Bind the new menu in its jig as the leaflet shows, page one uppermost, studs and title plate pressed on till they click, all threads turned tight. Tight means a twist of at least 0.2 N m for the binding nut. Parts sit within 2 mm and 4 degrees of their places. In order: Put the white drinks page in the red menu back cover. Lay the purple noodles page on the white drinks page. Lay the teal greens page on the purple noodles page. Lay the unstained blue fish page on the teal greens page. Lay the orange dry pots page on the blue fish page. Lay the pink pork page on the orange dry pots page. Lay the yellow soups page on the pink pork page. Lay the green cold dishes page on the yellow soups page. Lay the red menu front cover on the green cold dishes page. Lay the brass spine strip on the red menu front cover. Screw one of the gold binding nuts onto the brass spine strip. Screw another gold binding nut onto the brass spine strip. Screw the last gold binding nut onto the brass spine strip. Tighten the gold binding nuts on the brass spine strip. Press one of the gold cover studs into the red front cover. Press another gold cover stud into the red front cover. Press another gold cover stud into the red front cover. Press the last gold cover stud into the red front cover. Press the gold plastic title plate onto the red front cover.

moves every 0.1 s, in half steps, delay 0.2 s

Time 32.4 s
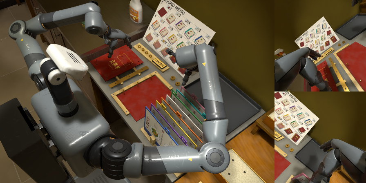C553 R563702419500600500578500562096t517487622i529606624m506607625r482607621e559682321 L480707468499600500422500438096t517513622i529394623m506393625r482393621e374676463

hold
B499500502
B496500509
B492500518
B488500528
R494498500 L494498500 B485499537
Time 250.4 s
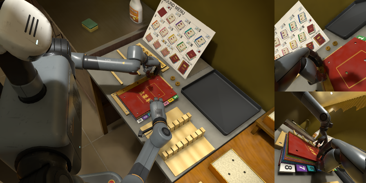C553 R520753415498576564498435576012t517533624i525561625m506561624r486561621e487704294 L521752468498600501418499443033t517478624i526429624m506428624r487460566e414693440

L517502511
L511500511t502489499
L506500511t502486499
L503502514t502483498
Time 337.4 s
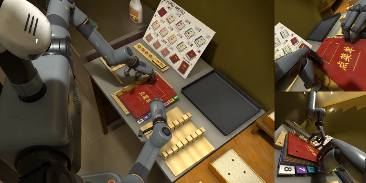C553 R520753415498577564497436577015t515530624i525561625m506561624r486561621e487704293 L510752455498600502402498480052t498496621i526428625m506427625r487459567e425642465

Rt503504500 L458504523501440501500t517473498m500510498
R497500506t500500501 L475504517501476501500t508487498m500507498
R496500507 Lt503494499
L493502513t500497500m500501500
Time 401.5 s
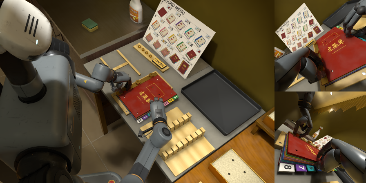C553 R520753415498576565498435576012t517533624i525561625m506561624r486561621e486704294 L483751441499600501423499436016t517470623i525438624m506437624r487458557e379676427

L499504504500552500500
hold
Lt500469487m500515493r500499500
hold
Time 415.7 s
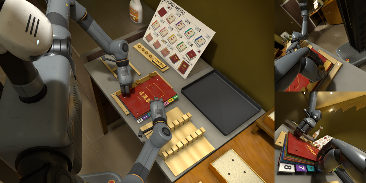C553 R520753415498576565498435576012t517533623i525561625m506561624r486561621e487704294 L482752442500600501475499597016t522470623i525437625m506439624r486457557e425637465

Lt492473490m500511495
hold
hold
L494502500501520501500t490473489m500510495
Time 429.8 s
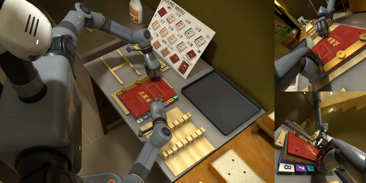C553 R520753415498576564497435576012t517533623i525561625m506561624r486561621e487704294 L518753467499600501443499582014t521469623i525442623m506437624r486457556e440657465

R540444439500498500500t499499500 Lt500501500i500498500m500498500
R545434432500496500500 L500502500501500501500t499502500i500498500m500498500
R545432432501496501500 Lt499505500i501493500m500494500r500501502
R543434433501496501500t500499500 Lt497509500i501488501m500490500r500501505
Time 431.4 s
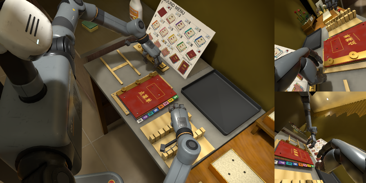C553 R538726386495577564494436576012t517532623i525561625m506561624r486561621e502690264 L518743480499600501414498550036t517480623i526427625m506427625r487460566e434647466

L500492542501460499500
L500498542503460500500
L502502541501460501500
L503506542500460500500
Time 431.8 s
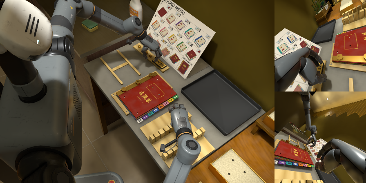C553 R538726386495577564494436576012t517532623i525561625m506561624r486561621e502690264 L519741489499600501402499521036t517480623i526427625m506427625r487460566e432644466

L502510544500460500500
L500512542500460500500
L500512542501460499500
L502510541501460499500
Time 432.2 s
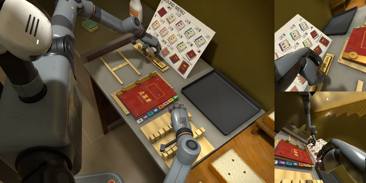C553 R538726386496577564494436576012t517532623i525561625m506561624r486561621e502690264 L519743499498600500400498491036t517480623i526427625m506427625r487460566e432643466

L502510541501460501500
L502510541501460501500
L502510538500462500500
L500510528500470500500
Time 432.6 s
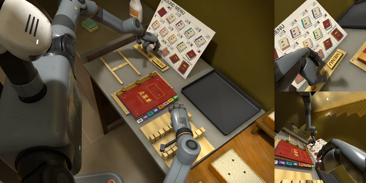C553 R538726386496577564494436576012t517532623i525561625m506561624r486561621e502690264 L519745507498600501406498465036t517480623i526427625m506427625r487460566e436643466

L500504520500480500500
L500502511501490501500
hold
hold
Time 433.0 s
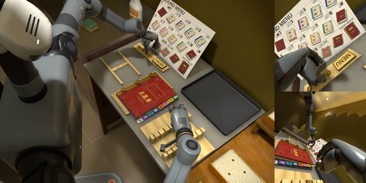C553 R538726386496577564494436576012t517532623i525561625m506561624r486561621e502690264 L519747514498600500417499444036t517480623i526427625m506427625r487460566e442642466

hold
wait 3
L501498499
hold
hold
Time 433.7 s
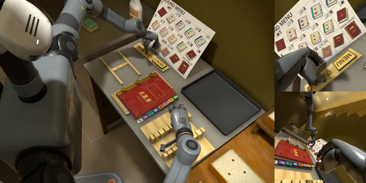C553 R538726386496577564494436576012t517532623i525561625m506561624r486561621e502690264 L519747514498600501417498444036t517480623i526427625m506427625r487460566e443641466

hold
Lt499501501i500499500m500501500
Lt499508502i501491502m500508497
Lt500519502i502479502m500522480
Lt500527499i502474499m500527460
Lt501524497i502479497m500519461
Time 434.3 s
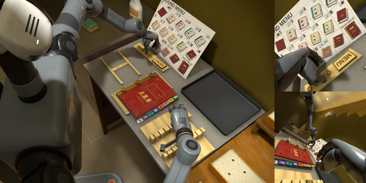C553 R538726386496577564494436576012t517532623i525561625m506561624r486561621e502690264 L519747514498600501417498444039t516482624i526424626m506429624r487460566e443641466

hold
Lm500501489
Lm500499494
hold
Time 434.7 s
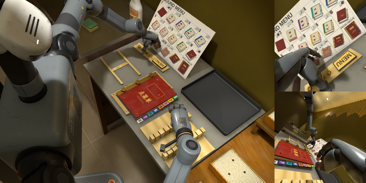C553 R538726386496577564494436576012t517532623i525561625m506561624r486561621e502690264 L519747514498600501417498444067t517511623i529397624m506457581r487460566e443641466

hold
L499504499t499492502i499508502
L499508499t500486502i499514502
L500510500t500484498i499516498
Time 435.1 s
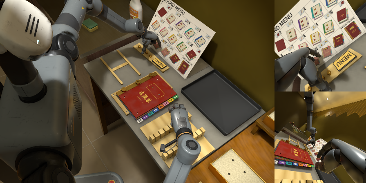C553 R538726386496577564494436576012t517532623i525561625m506561624r486561621e502690264 L519747514498600501417499444070t517512622i529395623m506456575r487460566e443641466

L499508501t500489495i499511494
L499508501t500490489i499510488
L500508500t500489486i499511487
L500508500t500489490i499511491
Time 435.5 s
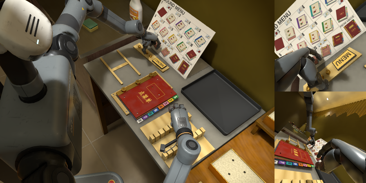C553 R538726386496577564494436576012t517532623i525561625m506561624r486561621e502690264 L519749514498600501417498444042t517494620i527414620m506456575r487460566e443643466

L500508500t500490494i499510496
L500510500t500494499i500503499
L500510500t501493498i500506498m500500499r500499499
L500508500t500501500i500503500m500500501r500500501
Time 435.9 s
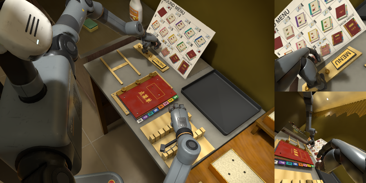C553 R538726386496577564494436576012t517532623i525561625m506561624r486561621e502690264 L519751514498600500417498444022t517480608i526428609m506456575r487460566e443645466

L499508499t500499500m500500501r500500501
L499508499t500499501
L500508500t500496499i500505498m500500499r500500499
Lt501488496i499512494m500500497r500500497
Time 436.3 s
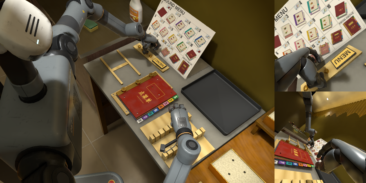C553 R538726386496577564494436576012t517532623i525561625m506561624r486561621e502690264 L519753514498600501417498444018t518478608i526432609m506456575r487460567e443646466

Lt499499500i500499500m500501500r500499500
L500500500m500500501r500500501
Lt499505502
hold
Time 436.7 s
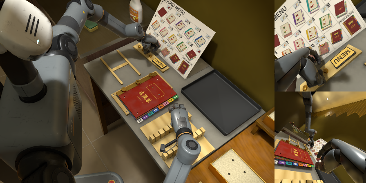C553 R538726386496577564494436576012t517532623i525561625m506561624r486561621e502690264 L519754514498600501417498444009t518472607i526436607m506457574r487460566e443648466

hold
L500512500
L499524499
L499530499
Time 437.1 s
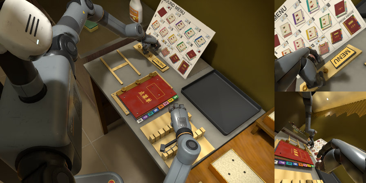C553 R538726386496577564494436576012t517532623i525561625m506561624r486561621e502690264 L519754514498600501417499444014t517475608i526432609m506456575r487460566e444648466

L499528501
L500524500
L500520500
L500512500
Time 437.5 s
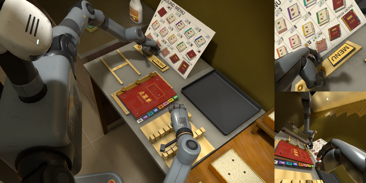C553 R538726387496577564494436576012t517532623i525561625m506561624r486561621e502690264 L519760514498600500417498444014t517475608i526432609m506456575r487460566e444654465

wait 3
Lt500501500i500500501
Lt501498500i500502501
Lt500495500i499505500
hold
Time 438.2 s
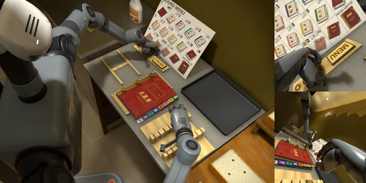C553 R538726386496577564494436576012t517532623i525561625m506561624r486561621e502690264 L519762514498600501417499444014t517475607i526432609m506456575r487460566e444657464

R500500500 Lt500497500i500505500
Li499505500
Lt500499500
Lt500502500i500500501
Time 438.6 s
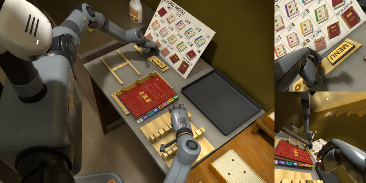C553 R538726386496576564494436576012t517532623i525561625m506561624r486561621e502690264 L519762514498600501417499444007t517470607i525438609m506456575r487460566e444657464

Lt500500499i500502499m500500499
Lt501496498i500504498m500500497r500500497
Lt501493498i499506497
Lt501494498m500500497r500500497
Lt501495499i500504499m500500497r500500497
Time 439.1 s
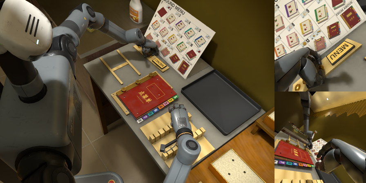C553 R538726386496577564494436576012t517532623i525561625m506561624r486561621e502690264 L519762514498600501417498444005t517470607i525441608m506456573r487460565e444657464

Lt501498500i500503500m500500497r500500497
L500496500m500500497r500500497
L500486500i500503499m500500497r500499498
L501472496m500500497r500499498
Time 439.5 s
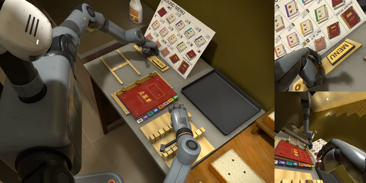C553 R538726386496576564494436576012t517532623i525561625m506561624r486561621e502690264 L519762514498600501417499444005t517470607i525441609m506456569r487460561e444657464

L505464477
L509464453
L512470428t500497498r500499500
L515478411t501496498i500504498m500500499r500499499
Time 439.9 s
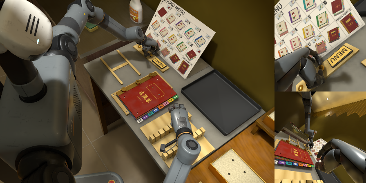C553 R538726387495577564494436576012t517532623i525561625m506561624r486561621e502690264 L520756511498600501417499444005t517470608i525441609m506456566r487459559e444650465

Re500498500 L515480405t501495498m500499498e532438495
L513482407t501494498i500505497r500499498e523450494
L515482408i500506497e510466496
L512488405t501493498m500500499e501486499
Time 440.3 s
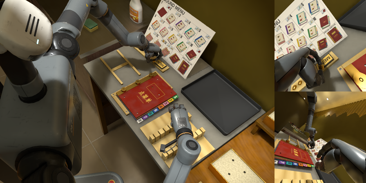C553 R538726386495577564494436576012t517532623i525561625m506561624r486561621e502689264 L523751492499600501418499443005t517470607i525441609m506455565r487458558e449636465

L513500409
L512514416t501495499
L512522436t501496499i499505498
L508522457t501497499i500504498m500500501
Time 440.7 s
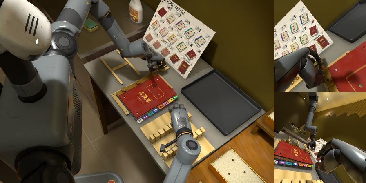C553 R538726386496577564494436576012t517532623i525561625m506561624r486561621e502689264 L526750472498600501418499443004t517469607i525441609m506455563r486457557e450632465

L503514480r500500501
Lm500500502r500501501
L500498500
Lr500501501
